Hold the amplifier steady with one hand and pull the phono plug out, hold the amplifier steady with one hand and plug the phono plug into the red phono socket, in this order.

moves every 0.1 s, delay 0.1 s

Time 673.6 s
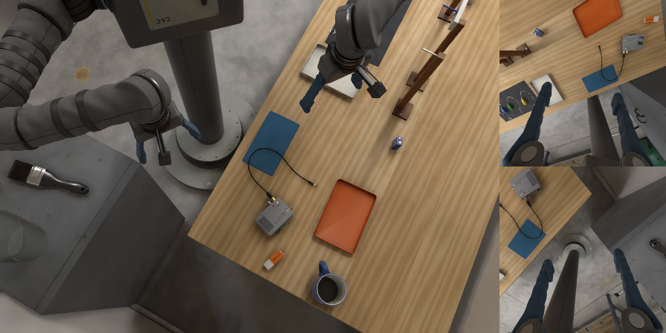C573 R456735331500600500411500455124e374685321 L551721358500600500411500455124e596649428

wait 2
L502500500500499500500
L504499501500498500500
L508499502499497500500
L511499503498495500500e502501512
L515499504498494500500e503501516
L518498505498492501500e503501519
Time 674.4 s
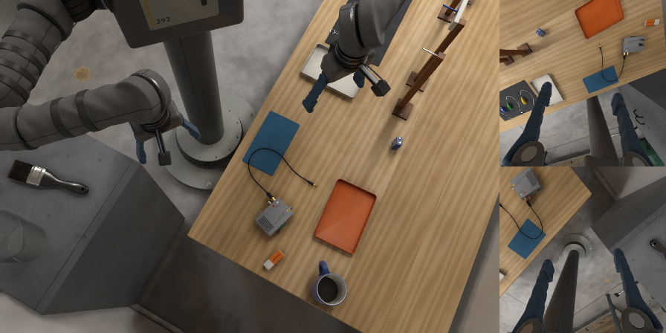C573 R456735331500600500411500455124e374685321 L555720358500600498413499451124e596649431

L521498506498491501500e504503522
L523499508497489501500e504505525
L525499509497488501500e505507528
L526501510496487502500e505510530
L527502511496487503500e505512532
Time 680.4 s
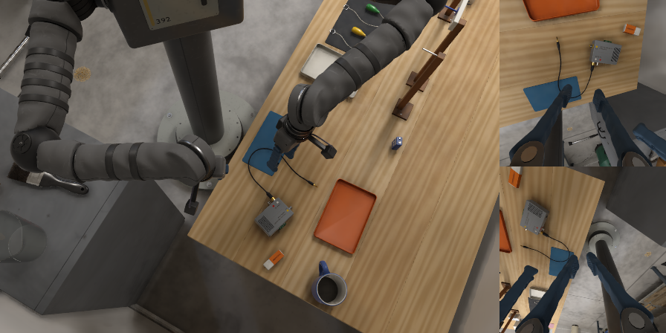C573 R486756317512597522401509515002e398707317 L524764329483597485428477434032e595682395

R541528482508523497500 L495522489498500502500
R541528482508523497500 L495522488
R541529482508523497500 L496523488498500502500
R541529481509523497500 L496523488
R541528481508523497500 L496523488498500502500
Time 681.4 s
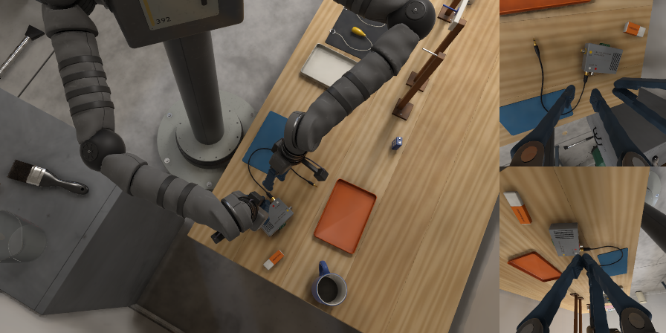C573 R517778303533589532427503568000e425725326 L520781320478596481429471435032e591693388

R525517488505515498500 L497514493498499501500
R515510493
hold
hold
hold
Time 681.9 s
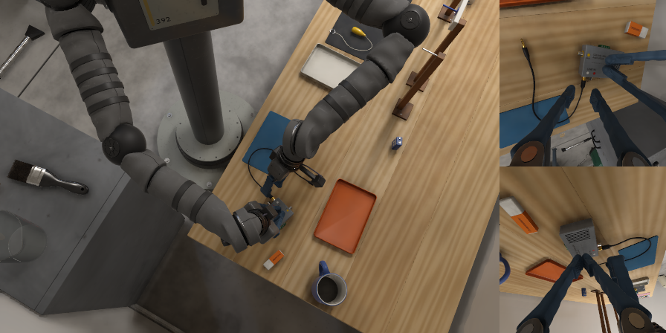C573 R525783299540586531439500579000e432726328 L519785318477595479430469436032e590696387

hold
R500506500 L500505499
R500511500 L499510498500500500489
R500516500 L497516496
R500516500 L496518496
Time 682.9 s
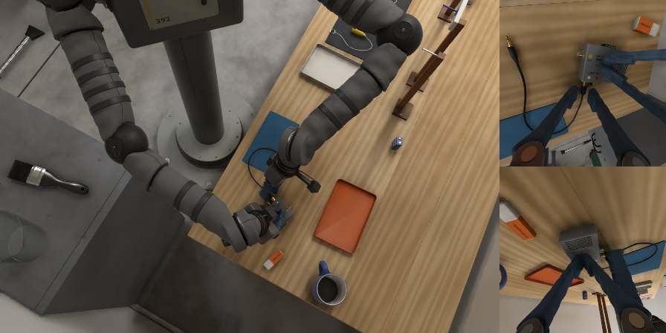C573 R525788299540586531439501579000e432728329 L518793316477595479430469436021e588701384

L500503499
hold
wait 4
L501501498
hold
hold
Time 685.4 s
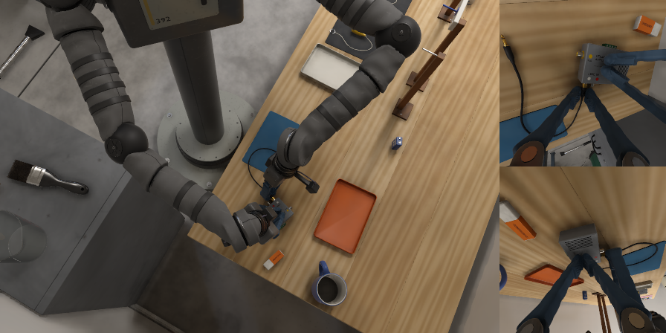C573 R525788299540586531439501579000e432728329 L517794316478595478430469435009e587701384

L488500510
L489500504
L487500500
L488501497e492498491
L490501495
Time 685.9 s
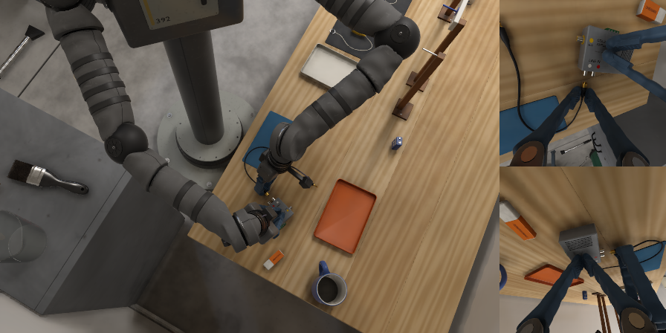C573 R525788299540586530439501579000e432728329 L512794319477595479430469436009e586702382

hold
L497500497
hold
hold
L503500496
R497518500 L506500493
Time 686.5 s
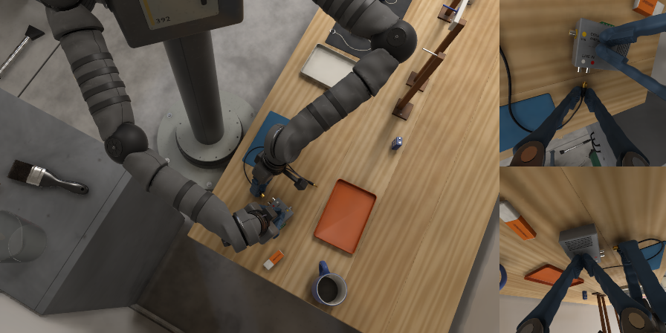C573 R525788299540586530439501579000e432728329 L510794318477595479430469436009e585701381

L508501490
L508501490
L507501491
R497518501 L506501493
L506500494
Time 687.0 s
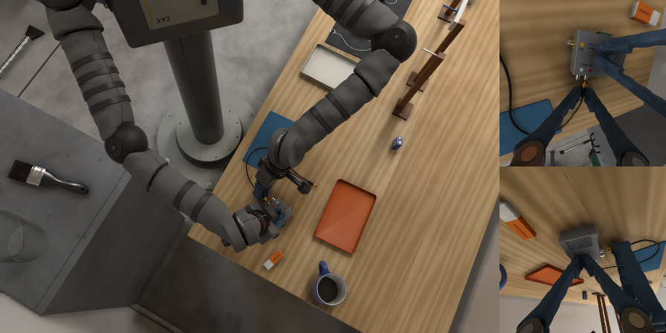C573 R525788299540586530439501579000e432728329 L513794315477595479430469436009e585701381

L506500495
R496519501 L505500495
hold
hold
hold
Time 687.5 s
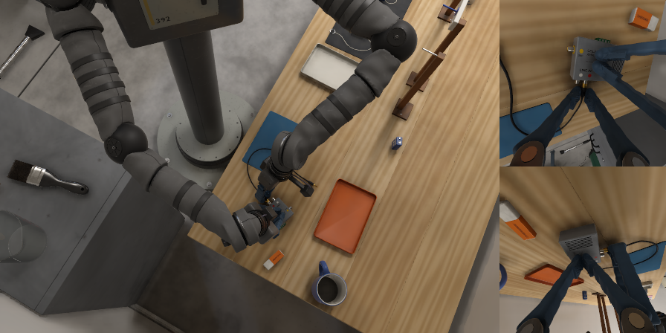C573 R525788299541586530439501579000e432729329 L514794314477595479430469436009e585701381

R496520502 L505500496
R495521502 L506500495
L508499494
L509499493
L509499493
L509499493
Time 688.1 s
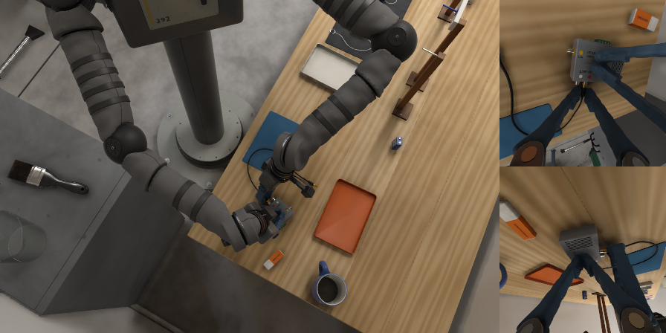C573 R525788299541586530439502579000e431729329 L514794314476595480430469436009e585701381

hold
hold
R495520502 L507500494
R496520502 L505500495
R496519501 L502501497
R497518501 L500501498
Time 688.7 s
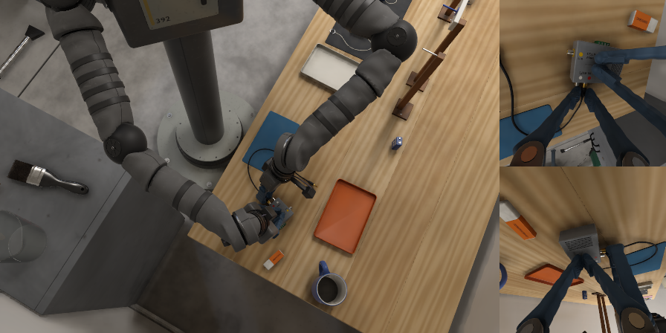C573 R525788299541586530439502579000e432729329 L514794313477595479430469436009e585701381

L500501499
hold
hold
L500501499500500500517
hold
hold
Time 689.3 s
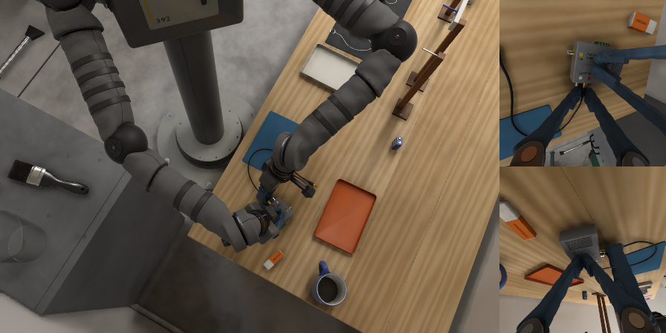C573 R525788299541586530439501579000e432728329 L514794313477595479430469436009e585701381

hold
R497516501 L501500500
R498507500 L502494502
R499496500501500501524 L503486504500500500514
R494482499 L504474509
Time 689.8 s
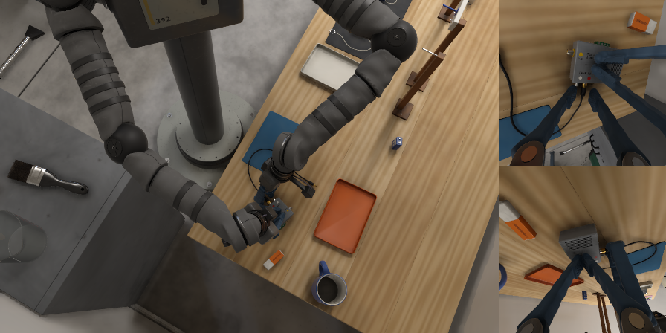C573 R525788299540586530439501579000e432728329 L515793313477595479430469436031e585700381

R487467498500500501540 L505464515500500500530
R476454496500500500540e469489485 L507454522
R468451495500500500540e462489484 L508451528501500500500
R464458494501500500540e462491486 L507454529
R466465495501500500530 L506462526
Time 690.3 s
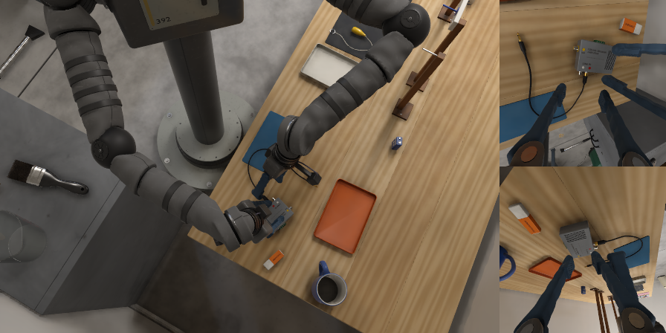C573 R518775298540587530439501579040e421724324 L517778320477595478430469436070e592691389

R476479497 L504476518
R487489498
hold
R499499500 L500499501
hold
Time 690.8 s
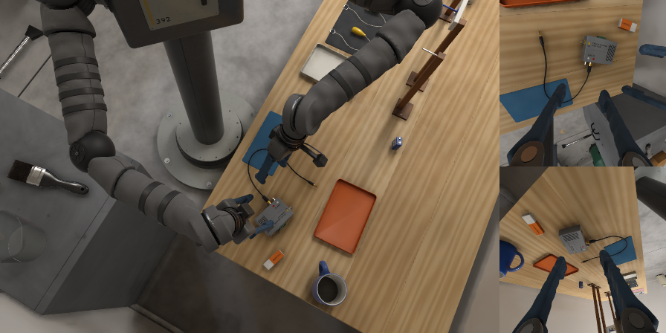C573 R510768297540586531439500579070e415723322 L519770326477595479430469435070e594687393

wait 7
L500499501
hold
hold
L500500500
hold
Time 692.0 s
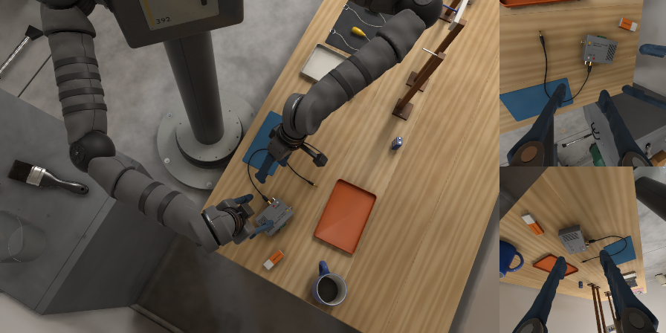C573 R510768297540586531439500579070e415723322 L518770326477595479430469435070e594687393

hold
hold
hold
hold
hold
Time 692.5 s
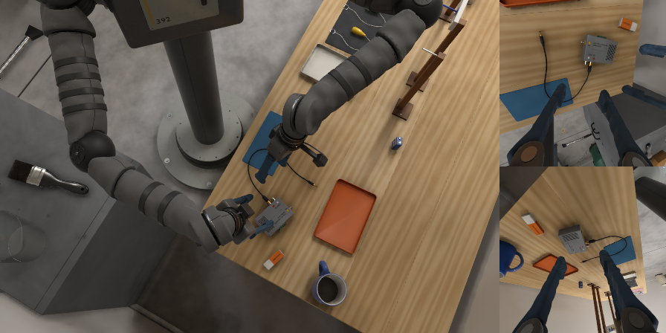C573 R510768297540586531439500579070e415723322 L518770326477595479430469435070e594687393

hold
hold
hold
hold
hold
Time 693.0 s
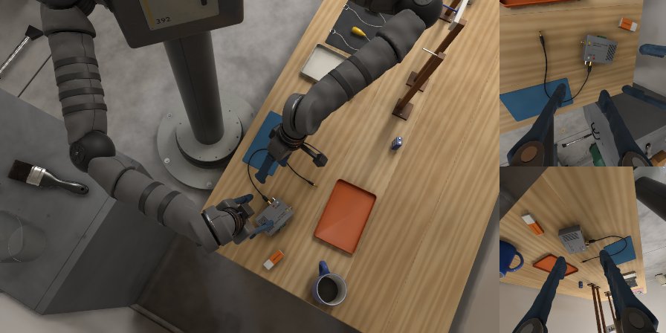C573 R510768297540586531439500579070e415723322 L518770326477595479430469435070e594687393

done
